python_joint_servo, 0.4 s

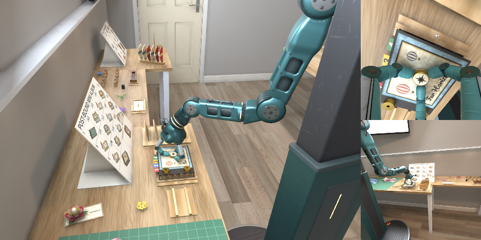R joints -57 5 84 12 -50 160, 283 340 25, 1 0 -100, -31 -95 0, 30, tips 0 -24 136, 20 12 136, -20 12 136. Torso joints 767. Base. Camera -529 586 709, 81 -27 -52, -31 -95 1
arm.servo_j([-0.994, 0.088, 1.459, 0.208, -0.871, 2.795])
arm.gripper.move(0.030)
arm.move_thumb(0.000, -0.024, 0.136)
arm.move_index(0.020, 0.012, 0.136)
arm.move_middle(-0.020, 0.012, 0.136)
torso.move(0.767)
base.move(0.000, 0.000, 0.000)

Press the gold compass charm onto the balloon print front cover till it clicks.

arm.servo_j([-0.993, 0.022, 1.670, 0.188, -1.012, 2.829])
arm.gripper.move(0.050)
arm.move_thumb(0.000, -0.033, 0.138)
arm.move_index(0.029, 0.017, 0.138)
arm.move_middle(-0.029, 0.017, 0.138)
